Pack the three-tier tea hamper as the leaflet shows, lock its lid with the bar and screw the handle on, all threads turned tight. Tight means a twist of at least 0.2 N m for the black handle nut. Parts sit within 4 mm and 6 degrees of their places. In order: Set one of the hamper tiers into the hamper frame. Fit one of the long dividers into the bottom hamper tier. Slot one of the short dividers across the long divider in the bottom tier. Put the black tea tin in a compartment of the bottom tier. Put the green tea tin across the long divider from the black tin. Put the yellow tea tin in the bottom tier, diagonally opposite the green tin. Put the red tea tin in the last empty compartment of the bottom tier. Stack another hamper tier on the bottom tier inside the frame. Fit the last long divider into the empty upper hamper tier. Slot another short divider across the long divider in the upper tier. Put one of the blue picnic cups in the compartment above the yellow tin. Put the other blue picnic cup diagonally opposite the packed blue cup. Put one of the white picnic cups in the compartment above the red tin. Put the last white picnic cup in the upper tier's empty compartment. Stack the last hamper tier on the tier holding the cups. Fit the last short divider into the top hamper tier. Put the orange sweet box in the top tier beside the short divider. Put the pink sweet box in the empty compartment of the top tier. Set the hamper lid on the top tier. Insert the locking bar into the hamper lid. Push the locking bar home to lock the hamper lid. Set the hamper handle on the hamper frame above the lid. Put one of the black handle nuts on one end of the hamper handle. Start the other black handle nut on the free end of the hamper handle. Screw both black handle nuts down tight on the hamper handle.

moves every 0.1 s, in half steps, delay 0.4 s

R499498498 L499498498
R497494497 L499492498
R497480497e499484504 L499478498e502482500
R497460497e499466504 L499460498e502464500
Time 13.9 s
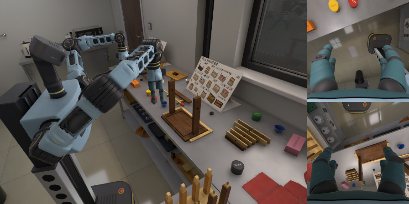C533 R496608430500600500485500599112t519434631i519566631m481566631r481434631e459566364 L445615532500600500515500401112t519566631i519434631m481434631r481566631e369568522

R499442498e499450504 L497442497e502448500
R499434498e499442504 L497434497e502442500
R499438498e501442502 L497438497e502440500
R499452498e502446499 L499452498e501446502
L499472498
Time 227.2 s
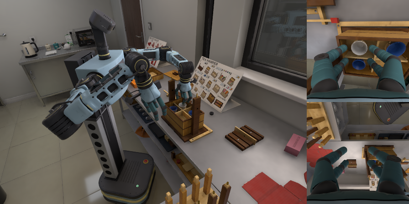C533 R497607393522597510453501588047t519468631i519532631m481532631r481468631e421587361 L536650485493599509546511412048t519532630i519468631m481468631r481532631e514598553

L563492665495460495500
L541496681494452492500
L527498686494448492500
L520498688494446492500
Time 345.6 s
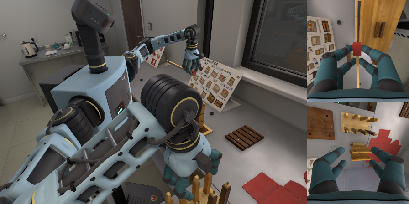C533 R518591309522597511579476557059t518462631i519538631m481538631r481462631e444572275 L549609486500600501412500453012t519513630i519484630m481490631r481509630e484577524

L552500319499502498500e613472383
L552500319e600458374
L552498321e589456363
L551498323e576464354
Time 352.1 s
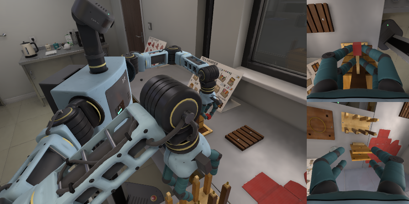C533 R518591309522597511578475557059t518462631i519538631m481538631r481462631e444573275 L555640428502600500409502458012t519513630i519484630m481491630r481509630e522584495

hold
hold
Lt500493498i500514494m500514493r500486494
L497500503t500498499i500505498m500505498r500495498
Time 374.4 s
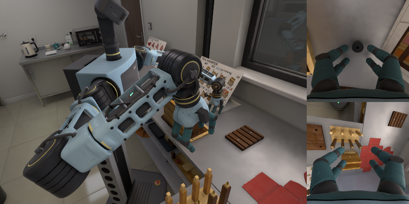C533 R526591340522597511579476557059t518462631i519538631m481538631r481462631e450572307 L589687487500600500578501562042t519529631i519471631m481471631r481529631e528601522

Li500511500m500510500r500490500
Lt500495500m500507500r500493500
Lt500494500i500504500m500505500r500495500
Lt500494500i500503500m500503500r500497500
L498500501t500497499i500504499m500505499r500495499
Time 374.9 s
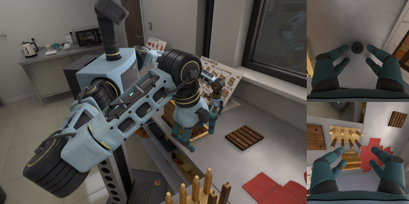C533 R525591340522597511579476557059t518462631i519538631m481538631r481462631e450572307 L589688487500600500578500562038t519527631i519472631m481473631r481527631e528602522

Lt500494498i500510497m500510497r500490497
Lt500492497i500514496m500514496r500486496
Lm500511496
L498494500t500491497
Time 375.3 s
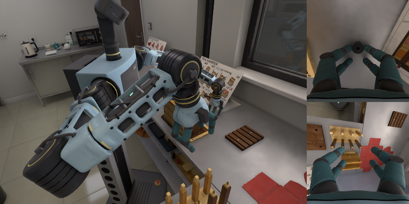C533 R525591340522597511579476557059t518462631i519538631m481538631r481462631e450572307 L589688487500600500578500562025t519520631i519480631m481480631r481520631e528602522

L495474495500498500500t500493498i500510497m500502500r500498500
L495446486500496500500t500495499i500508498m500497502r500503501
L491406469500492500500t500497500i500506499m500495503r500505502
L488372454500490500500t500498500i500505499m500494502r500506502
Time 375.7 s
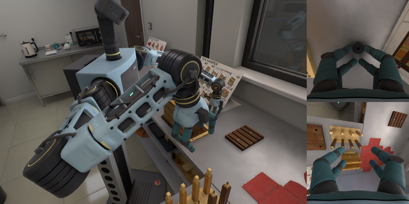C533 R525591340522597511579476557059t518462631i519538631m481538631r481462631e450572307 L589688487500600500578500562021t519520631i519482630m481492627r481508628e528602522

L484348440500488500500i500504499m500495502r500506502
L481336434502486500500t500498499i500503499m500496501r500505501
L482332432502484500500i500502499m500496501r500504501
L480332429501484502500t500499500e521438482
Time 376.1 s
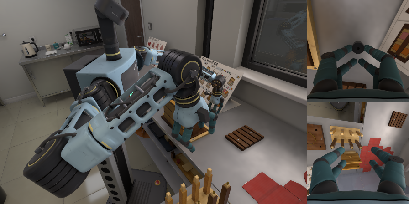C533 R526591341522597511579476557059t518462631i519538631m481538631r481462631e450572307 L589680484500600500577500564022t519520631i519481631m481490629r481510629e528599524

L480332429500484502500e523440475
L474334428500484502500t500496499i500506498m500502499r500498499
L459340422500484502500i500507498m500504499r500496499
L440352418500484502500
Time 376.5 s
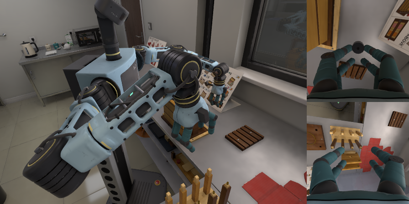C533 R525591340522597511579476557059t518462631i519538631m481538631r481462631e450572307 L586655474501600500572499570023t519520631i519481631m481485630r481515630e529591526

L413374409500484502500m500502500r500498500
L391396408501484502500t500497499i500505499
L373418405501484502500i500504499m500498500r500502500
L368436408500484502500t500498500m500497501r500503501
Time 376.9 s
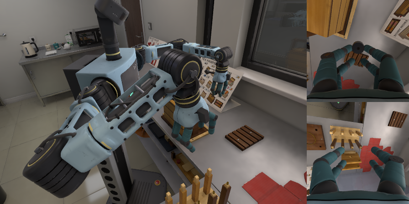C533 R526591340522597511579476557059t518462631i519538631m481538631r481462631e450572307 L582630463501600500565500576022t519520631i519481631m481486630r481514630e532582522

L384460425500488502500t500499500i500503499
L411480443500490502500
L444492468
L471498485m500499500r500502500
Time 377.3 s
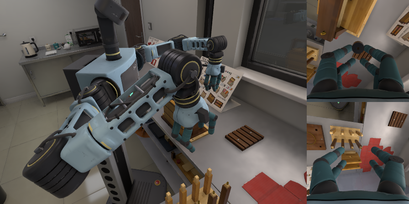C533 R525591340522597511579476557059t518462631i519538631m481538631r481462631e450572307 L566614448501600500558499581023t519520631i519481631m481487630r481513630e535576517

Li500502499
Lm500498500
Lm500499500
Lt500497499i500504499m500501500r500498500
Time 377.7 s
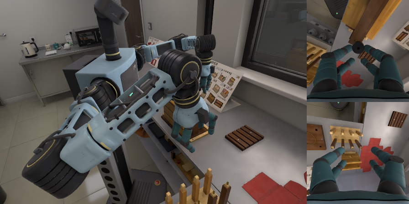C533 R525591340522597511579475557059t518462631i519538631m481538631r481462631e450572307 L553611440501600501554499584023t519520631i519481631m481485631r481515630e536574512

L498500501t500495499i500507499m500504499r500495499
L495508503i500508498m500505498
L495518503m500504499
L495526503t500497499i500506498m500501500r500499500
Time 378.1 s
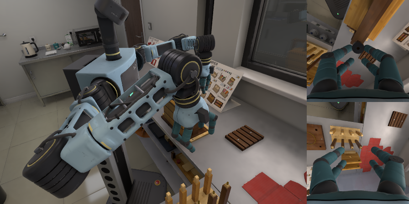C533 R525591340522597511579475557059t518462631i519538631m481538631r481462631e450572307 L552611439500600500554500584024t519520631i519481631m481483631r481517630e536574512

L495528503i500505499m500498501r500502501
L497522503t500498499i500504499
Lm500497501r500503501
Li500503499
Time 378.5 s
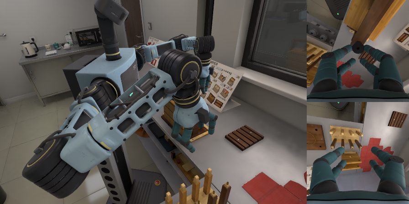C533 R525591340522597511579475557059t518462631i519538631m481538631r481462631e450572307 L552612439500600500554500584022t519520631i519481631m481487629r481512630e536574512

Lt500499500r500502500
Lm500498500
hold
Li500502500m500499500
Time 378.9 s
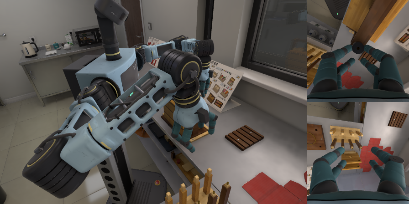C533 R525591340522597511579475557059t518462631i519538631m481538631r481462631e450572307 L552616439500600500554500584023t519520631i519481631m481485630r481515631e536576513

L498500501t500499500i500501500m500501500
Lt500501500i500499500m500500501r500501500
Lt500503500i500497500m500498500r500503500
Lt500505500i500494500m500495500r500505500
L498490501t500505500m500492500r500508501
L498480501t500502499
L499466504e498476500
L500458510t500499500e495464505
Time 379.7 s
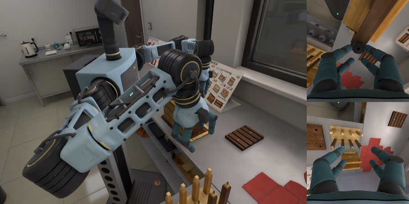C533 R525591340522597511579475557059t518462631i519538631m481538631r481462631e450572307 L552616439500600500554500584026t518522631i519480631m481483631r481517631e536576513

L504458544497500497500r500501500e480462538
L509462582495500495500m500499500e463476577
L514474629491502494500
L518486663490502491500
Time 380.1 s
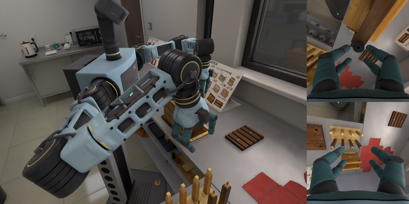C533 R525591340522597511579475557059t518462631i519538631m481538631r481462631e450572307 L552614439500600500554500584034t519526631i519475632m481476631r481524631e536575512

L522494682490504491500
L521500686490502491500
L518500665492502492500
L513502635493502494500
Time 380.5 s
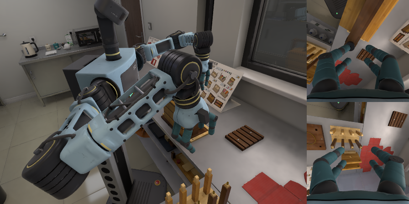C533 R525592340522597511579475557059t518462631i519538631m481538631r481462631e450572307 L553608448502600498554501584034t519525631i519475632m481475631r481525631e532571522

L507500588
hold
L501500521
hold
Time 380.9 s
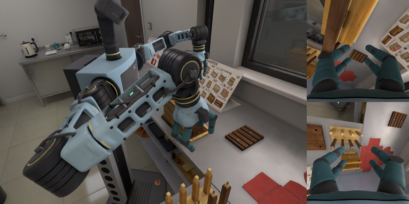C533 R525591341523597511579475557059t518462631i519538631m481538631r481462631e450572307 L557607475506599491556504583034t519525631i519475632m481475631r481525631e515575543

hold
hold
B500500501
B498504509
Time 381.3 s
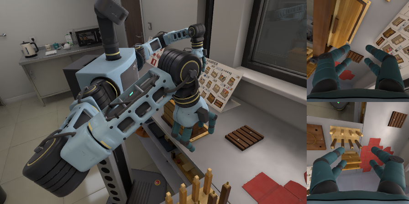C533 R525591341522597511579476557059t518462631i519538631m481538631r481462631e451572307 L558608486508599489556505582034t519525631i519475632m481475631r481525631e507576548

B493511525
L497500503 B488519543
B484525557
B482529567
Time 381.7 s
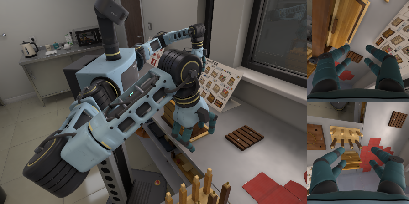C533 R526591341522597511579476557059t518462631i519538631m481538631r481462631e451572307 L558608487508599489556504583034t519525631i519475632m481475631r481525631e507576549

B480530571
B481529569
B483526560
B487520548
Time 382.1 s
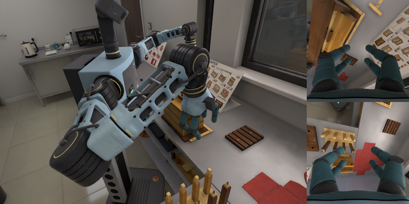C533 R533592356521597513572475564059t518462631i519538631m481538631r481462631e462572316 L550608505509599491547504588034t519525631i519475632m481475631r481525631e492576562

B492513532
B497506514
hold
hold
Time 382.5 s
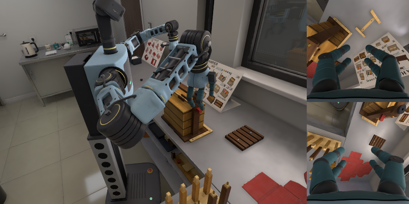C533 R540591390518597516559476577059t518462631i519538631m481538631r481462631e479572335 L529608539511599492529505595034t519525631i519475632m481475631r481525631e462576583

hold
hold
hold
hold
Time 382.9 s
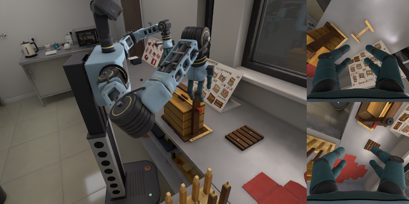C533 R542591399517597518554476580059t518462631i519538631m481538631r481462631e483572341 L522608547511599493524505597034t519525631i519475632m481475631r481525631e453576587

hold
hold
hold
hold
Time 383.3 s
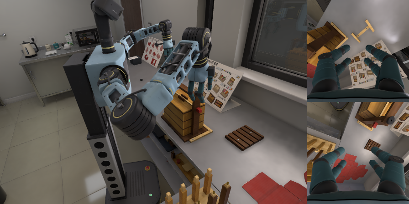C533 R542591398517597518554475580059t518462631i519538631m481538631r481462631e483572341 L522608547511599493524504597034t519525631i519475632m481475631r481525631e453576587

hold
L482516524500498500500t500504500i500496500m500496500r500504500
L465534551501494502500
L445558583501490504500
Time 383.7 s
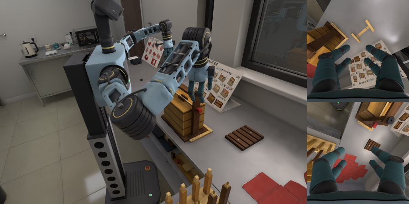C533 R542591398517597518554476580059t518462631i519538631m481538631r481462631e483572341 L522608547511599493524504597034t519525631i519475632m481475631r481525631e453576587

L427574608501488504500
L417584622503486505500
L413588629503486505500
L413588629503486505500
